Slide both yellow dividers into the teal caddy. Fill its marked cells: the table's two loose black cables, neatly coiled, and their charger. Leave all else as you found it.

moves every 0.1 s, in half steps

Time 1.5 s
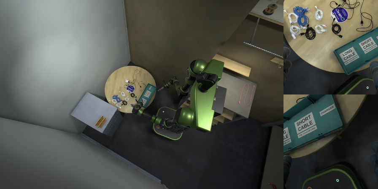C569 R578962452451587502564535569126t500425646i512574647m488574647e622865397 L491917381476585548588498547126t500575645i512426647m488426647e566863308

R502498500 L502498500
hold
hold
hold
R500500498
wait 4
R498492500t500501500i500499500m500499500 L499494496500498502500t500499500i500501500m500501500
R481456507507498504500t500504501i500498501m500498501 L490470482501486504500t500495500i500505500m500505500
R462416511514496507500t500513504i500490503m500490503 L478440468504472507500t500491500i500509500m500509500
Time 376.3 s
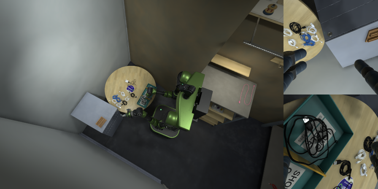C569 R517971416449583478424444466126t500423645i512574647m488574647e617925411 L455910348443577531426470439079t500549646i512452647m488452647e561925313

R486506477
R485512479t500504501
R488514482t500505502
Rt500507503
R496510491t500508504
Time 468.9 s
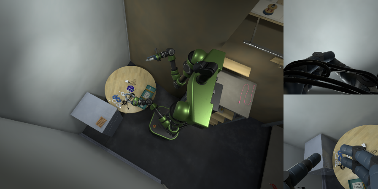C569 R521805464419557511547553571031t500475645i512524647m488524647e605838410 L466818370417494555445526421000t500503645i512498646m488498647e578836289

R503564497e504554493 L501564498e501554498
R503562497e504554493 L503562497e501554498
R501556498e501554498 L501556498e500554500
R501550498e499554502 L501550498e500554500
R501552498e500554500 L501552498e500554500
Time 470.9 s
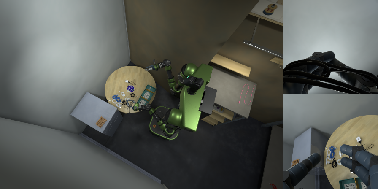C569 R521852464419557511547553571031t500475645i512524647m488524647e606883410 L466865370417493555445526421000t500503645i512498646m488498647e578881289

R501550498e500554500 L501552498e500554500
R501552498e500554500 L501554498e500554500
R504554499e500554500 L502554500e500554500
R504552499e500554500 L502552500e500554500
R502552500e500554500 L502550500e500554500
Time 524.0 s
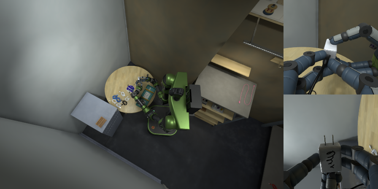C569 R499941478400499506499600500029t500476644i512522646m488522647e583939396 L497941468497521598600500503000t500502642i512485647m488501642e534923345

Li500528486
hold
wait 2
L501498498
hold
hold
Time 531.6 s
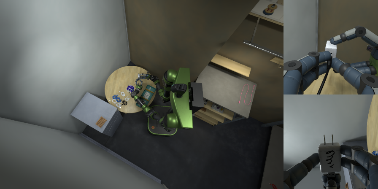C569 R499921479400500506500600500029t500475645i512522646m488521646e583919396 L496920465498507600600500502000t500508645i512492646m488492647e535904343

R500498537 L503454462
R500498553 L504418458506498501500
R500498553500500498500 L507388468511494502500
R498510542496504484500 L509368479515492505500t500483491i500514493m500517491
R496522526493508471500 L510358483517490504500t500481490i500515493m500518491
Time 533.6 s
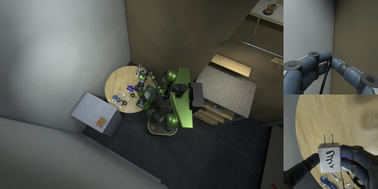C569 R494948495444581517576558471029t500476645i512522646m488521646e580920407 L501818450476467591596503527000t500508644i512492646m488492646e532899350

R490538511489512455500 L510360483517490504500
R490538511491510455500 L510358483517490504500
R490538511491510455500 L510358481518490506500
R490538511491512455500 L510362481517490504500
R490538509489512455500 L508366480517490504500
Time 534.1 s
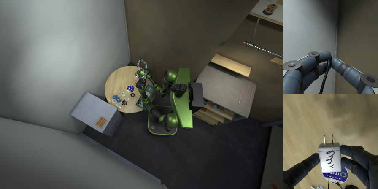C569 R492958498478597513588526461029t500476645i512522646m488521646e573920417 L503785446470454584594502534000t500508644i512492646m488492646e526886361

R490538509490512457500 L503376477517490504500
R490536509490510459500 L497388472517490504500
R494524508495508470500 L487402464515488505500
R497510503 L479414454513486503500
L468426444509484502500
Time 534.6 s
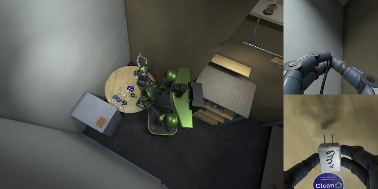C569 R490964500503600508589501454029t500476645i512522646m488521646e564918425 L501764441466445576591501541000t500508644i512492646m488492646e521874368

R501498498 L460436435504480501500
R501498498500500500500 L450450428502478501500
L442460421500478500500
L435472415500478500500
L432480411500478500500
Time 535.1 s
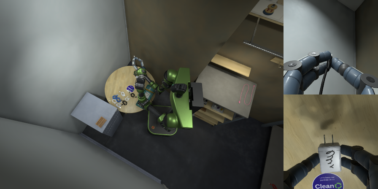C569 R490965500504600508589500453029t500476645i512522646m488521646e564918426 L489752426455443569584500555000t500508644i512492646m488492646e512868365

L429486410502476500500
L429486410502476500500
L429486410500476500500
L429486410500478500500
L429486410500478500500
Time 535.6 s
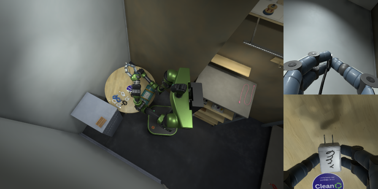C569 R490965500504600508589500453029t500476645i512522646m488521646e564918426 L474749407444443560573500568000t500508644i512492646m488492646e501866354

L430488412500478500500
L430488412500476500500
L430488412500476500500
L430486412502476500500
L430486412502478500500t500480489i500517491
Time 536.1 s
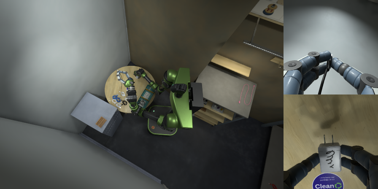C569 R490965500504600508589500453029t500476645i512522646m488521646e564918426 L458747389435443550561500579000t500508644i512492646m488492646e492864342

L430486412500478500500
L430486412500478500500
L430488412500476500500t500483492i500515493m500518491
L435488415500478500500t500486493i500513494m500516492
L455490439500484500500
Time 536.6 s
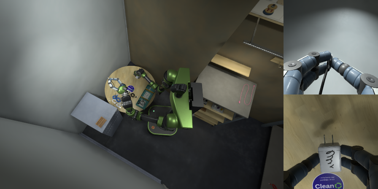C569 R490965500504600508589500453029t500476645i512522646m488521646e564918426 L444744373429443540549500587000t500508645i512492646m488492646e485861330

L478494466
hold
hold
L503498497
hold
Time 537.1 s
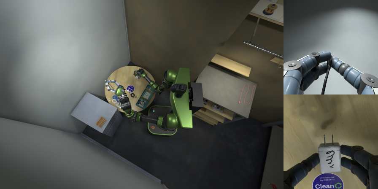C569 R490965500504600508589500453029t500476645i512522646m488521646e564918426 L439744367427443537545500589000t500508645i512492646m488492646e484860327

hold
hold
L505498497
hold
hold
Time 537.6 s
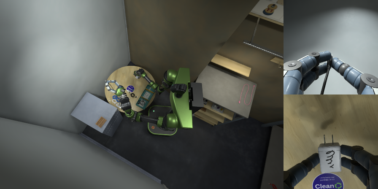C569 R490965500504600508589500453029t500476645i512522646m488521646e564918426 L439744367427443537545500589000t500508645i512492646m488492646e484860327

L503500495
hold
hold
hold
L503498497
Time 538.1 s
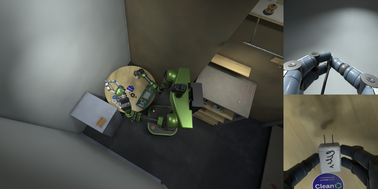C569 R490965500504600508589500453029t500476645i512522646m488521646e564918426 L439744367427443537545500589000t500508645i512492646m488492646e484861327

B499501500
B493505499
B484513498
B473522497
B464530497
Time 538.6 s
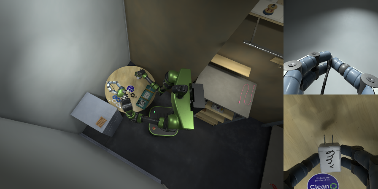C569 R496965496505600508588500453029t500476645i512522646m488521646e570918420 L444744364427443537545500589000t500508645i512492646m488492646e489861322

B456536496
B451540495
B448542495
B448542495
B451541495
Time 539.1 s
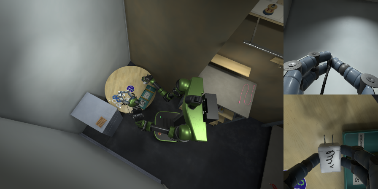C569 R522965474504600508588500452029t500476645i512522646m488521646e594918399 L468744343427443538546500589000t500508645i512492646m488492646e512861302

B455538495
R500498500 B461532496
B469525497
B480517498
B490508499
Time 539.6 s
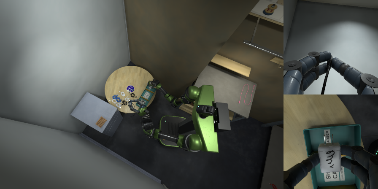C569 R541964458504600508587500450029t500476645i512522646m488521646e611918382 L485743327428443539548500588000t500508645i512492646m488492646e528861286

hold
hold
hold
hold
hold
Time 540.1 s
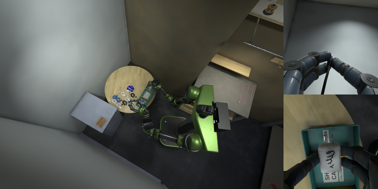C569 R541965459505600508587500450029t500476645i512522646m488521646e612918382 L484744328428443539548500588000t500508645i512492646m488492646e529861286

hold
hold
hold
hold
hold
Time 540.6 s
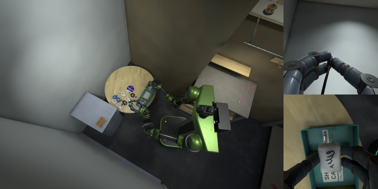C569 R541965459505600508587500450029t500476645i512522646m488521646e612918382 L485744328428443539548500588000t500508645i512492646m488492646e529861286

hold
hold
hold
hold
hold
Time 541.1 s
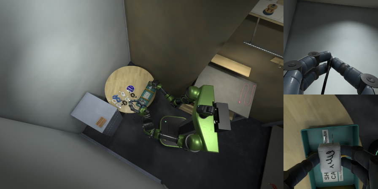C569 R541965459504600508587500450029t500476645i512522646m488521646e612918382 L485744327428443539548500588000t500508645i512492646m488492646e529861286

hold
hold
hold
hold
hold
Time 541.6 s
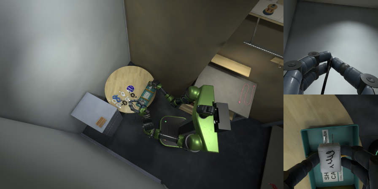C569 R541965459504600508587500450029t500476645i512522646m488521646e612918382 L485744327428443539548500588000t500508645i512492646m488492646e529861286

hold
hold
hold
hold
hold
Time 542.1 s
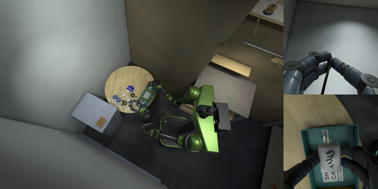C569 R541965459504600508587500450029t500476645i512522646m488521646e612918382 L485744327428443539548500588000t500508645i512492646m488492646e529861286

hold
hold
hold
hold
hold
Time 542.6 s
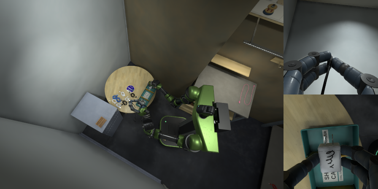C569 R541965459504600508587500450029t500476645i512522646m488521646e612918382 L485744328428443539548500588000t500508645i512492646m488492646e529861286

hold
hold
hold
hold
hold
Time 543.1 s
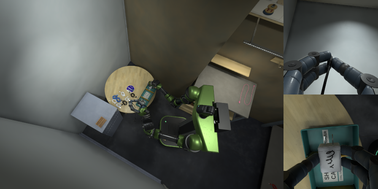C569 R541965459504600508587500450029t500476645i512522646m488521646e612918382 L485744328428443539548500588000t500508645i512492646m488492646e529861286

hold
hold
Lt500486494
hold
hold
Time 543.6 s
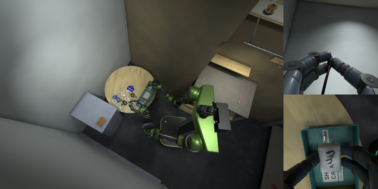C569 R541965459504600508587500450029t500476645i512522646m488521646e612918382 L485744327428443539548500588000t500508645i512492646m488492646e529861286

hold
hold
hold
hold
hold
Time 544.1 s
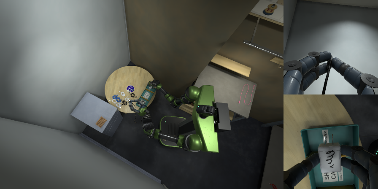C569 R541965459504600508587500450029t500476645i512522646m488521646e612918382 L485744328428443539548500588000t500508645i512492646m488492646e529861286

hold
hold
hold
hold
hold
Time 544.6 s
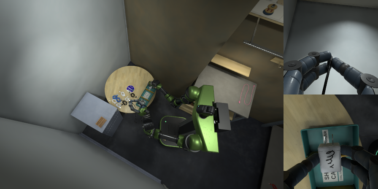C569 R541965459504600508587500450029t500476645i512522646m488521646e612918382 L485744327428443539548500588000t500508645i512492646m488492646e529861286

hold
hold
hold
hold
hold
